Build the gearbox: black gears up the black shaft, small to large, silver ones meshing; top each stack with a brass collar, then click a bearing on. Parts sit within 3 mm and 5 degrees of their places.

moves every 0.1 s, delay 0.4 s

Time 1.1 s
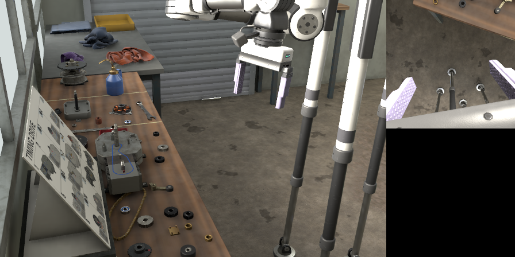C526 R536598494489599492427498569110e490556571

hold
B502498500
B506492500
B511484500
B517476500
B522470500
B526466500
B528463501
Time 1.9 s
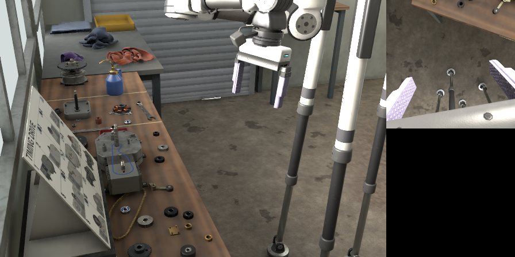C526 R534598497489599493427497569110e487556574

B528462501
B527462500
B526465500
B524469500
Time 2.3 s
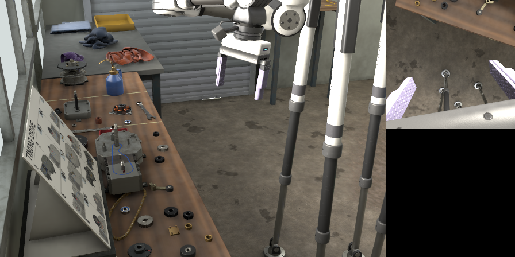C526 R522598511489599492427497569110e476556588

B520474500
B514480500
B508488500
hold
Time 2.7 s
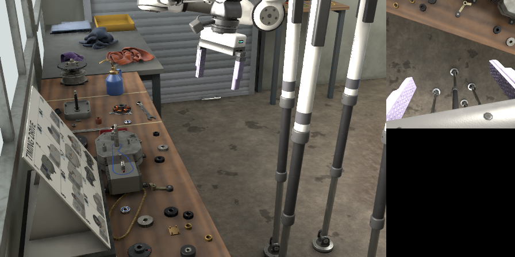C526 R510598526490599492427498568110e464556603

hold
hold
hold
hold
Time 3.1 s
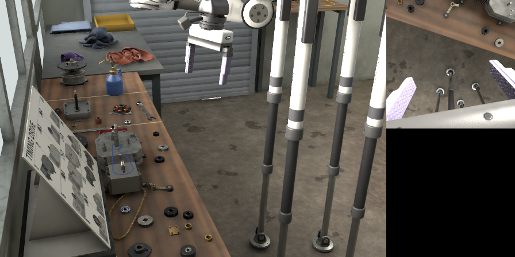C526 R506598532490599492427498568110e460556609

hold
R498499501500500500460
R490496507500500500460e500486517
R479493515500501500460e500481531
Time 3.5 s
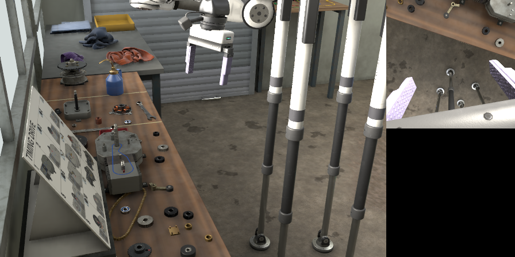C526 R506598532489599492427498568110e460556609

R470489524499503501500e499490541
R465487531498505502460e499500548
R464487536497507503460e505491556
R468487539497508503467e511483560
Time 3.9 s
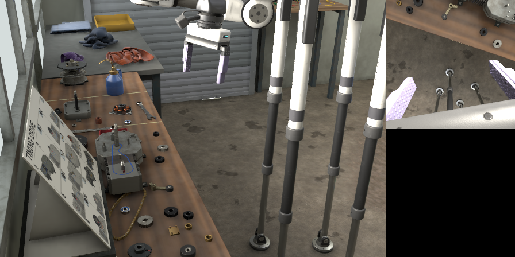C526 R502597535489599492428498569096e460551616

R472486543497509503500
R476487545497509504500
R480491545497509504500
R485499542498509504500
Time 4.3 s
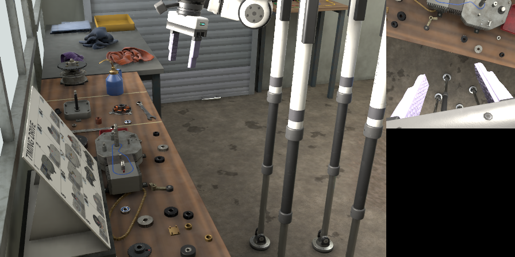C526 R487591550485598489435498576064e462548639

R491520528498509503500
R495541513498508504500e504521518
R497552504498508504500e499523508
R498553502497509504500e499520503
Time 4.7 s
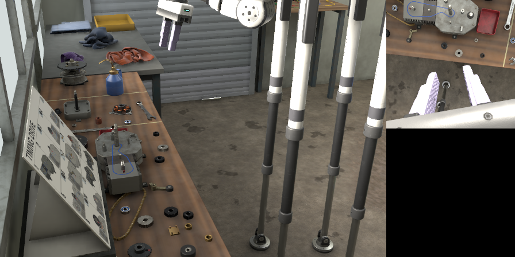C526 R478587569478597487445499584037e469549662

R498551501497509504500e497522501
R498551500498508504500
R498551499499506503500
R499549500499504502500
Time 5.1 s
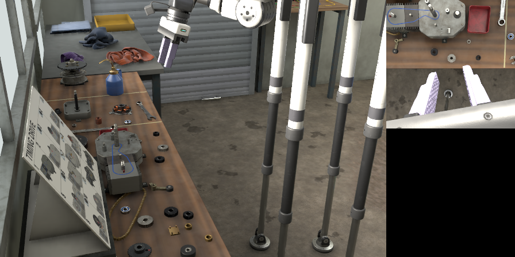C526 R476607572471595487457499590037e470558668

R500538500
R500526501
R500513500
hold
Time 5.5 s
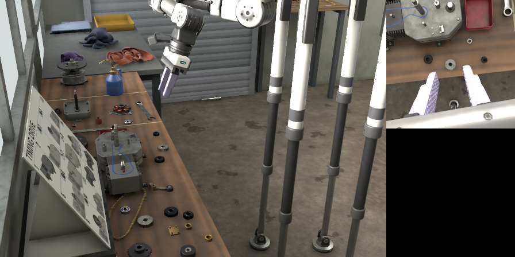C526 R475630572465593487466500594037e468568666

hold
hold
R491505506
R483512512
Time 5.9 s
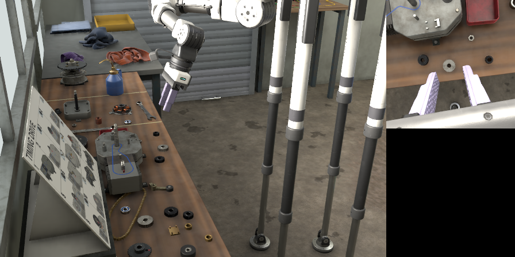C526 R476637572465593487466500594037e468572666

R480520520
R480525527
R487527534500500501500
R495527536
R501530530
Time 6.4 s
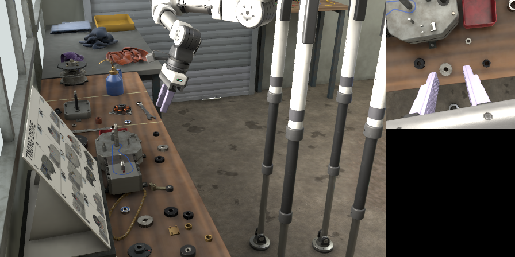C526 R471640576465593487466500594037e472573672

R502532521
R500527511e508511506
R498520503e500508498
R498510500
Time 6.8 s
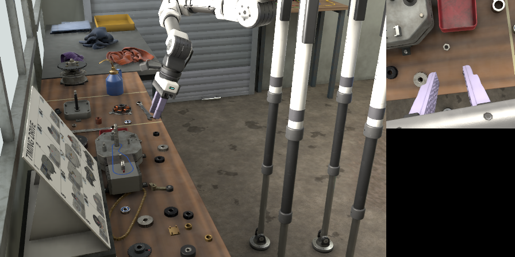C526 R466652590464593487466500594037e483577686

hold
R500500500
hold
R500502500
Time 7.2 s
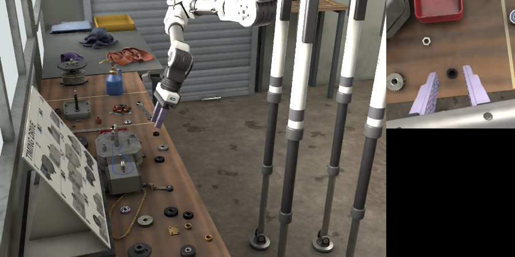C526 R466663594464593487466500594037e485581688

R500509500
R500516500
R500515500
R500511500
R500506500
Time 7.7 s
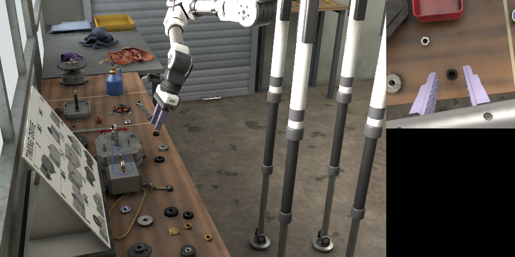C526 R466664594464593487466500594037e485582688

hold
hold
R500500500500501500463
hold
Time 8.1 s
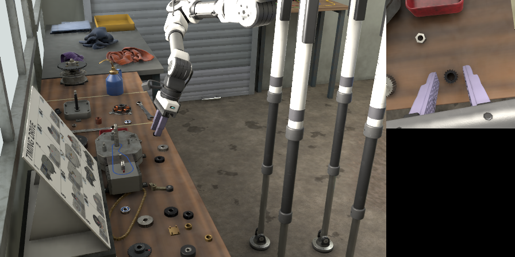C526 R466669594464593487466500594037e485585687

R500500500500500500500
hold
hold
hold
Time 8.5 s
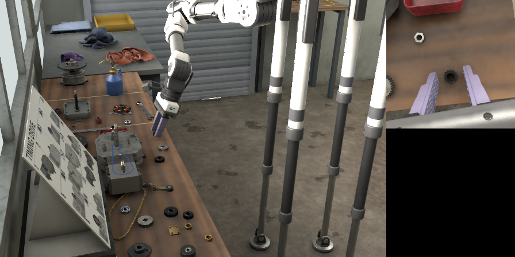C526 R466670594464593487467500594037e485586687

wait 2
R499485500
R495471502500501500500
R483466510500504500500
R469469519500508500500e508472509
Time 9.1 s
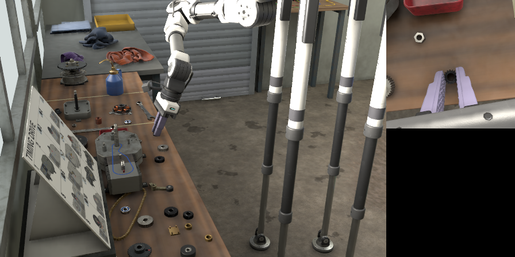C526 R466670594464593487466500594017e485586687

R459475525500513500500e509474511
R455481527500516500500
R453483528500518500500
R453484528500518500500
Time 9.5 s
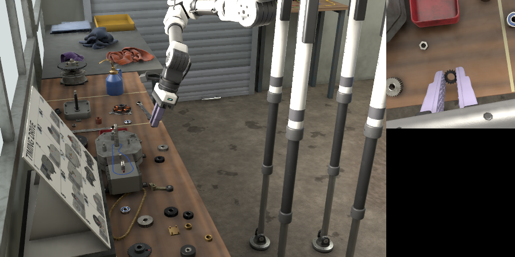C526 R461658596464593489470500595017e487575690

R453484528500518501500
R453484528500518501500
R453483528500517500500
R453484527500517500500
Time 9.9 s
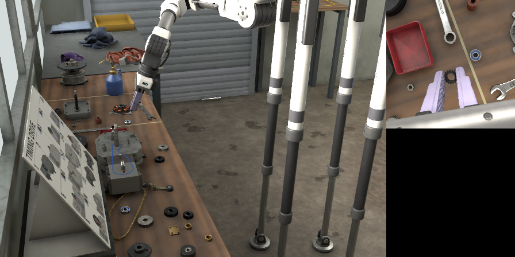C526 R441650608463593498494500600017e490570693

R453484527500518501500
R454484527501517501500
R454486527501514500500
R456491526500511500500
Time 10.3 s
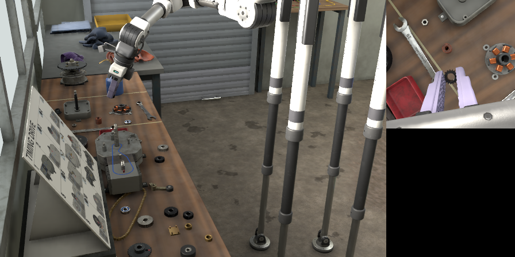C526 R420643620464593507521500598017e488567691

R469504518500506501500
R485514509
R495512503
R499505501
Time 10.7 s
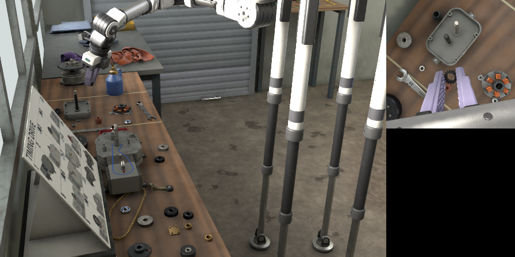C526 R400637632467593516543500590017e482566685

R500501500500500500500
hold
R499501500
R494508500
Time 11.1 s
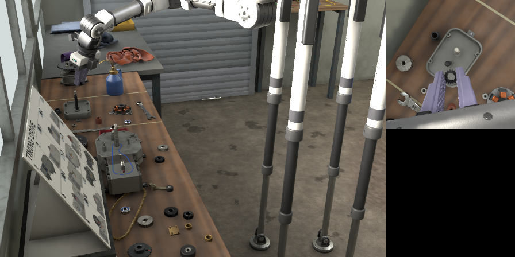C526 R394640635466593517546500589017e481569684

R489516501
R489518501
R491514502
R495507501
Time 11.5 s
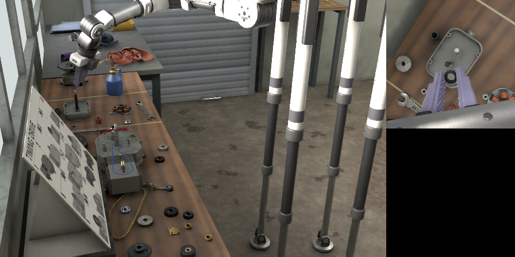C526 R393641635467593518546500589017e480570683

hold
hold
R500500500
R500501500
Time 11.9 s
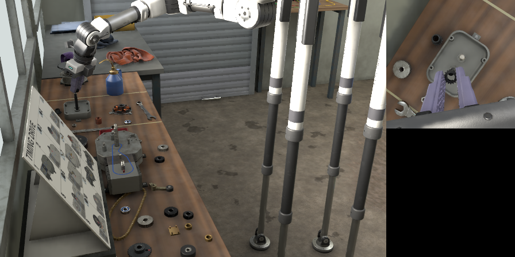C526 R389648636467593518546500589017e478574681

R500505500
R500510500
R500513500
R500512500
R500508500
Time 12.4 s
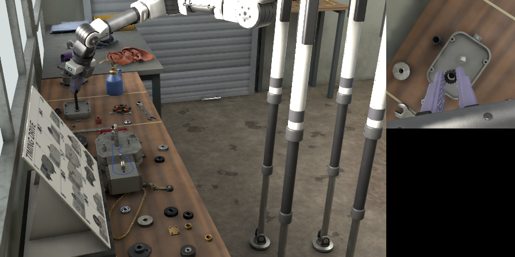C526 R389648636466593518546500589017e478574681

hold
hold
hold
hold
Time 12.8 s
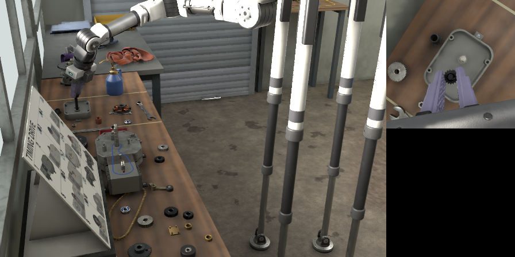C526 R389653636466593518546500589017e478577680

R500515500
R500528500
R499528500
R500519500
R500508500
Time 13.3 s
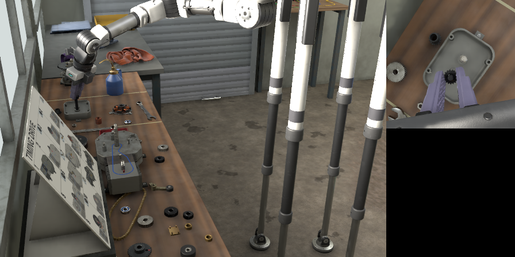C526 R389654636466593518546500589017e478578680

hold
hold
R500502500
R500503500
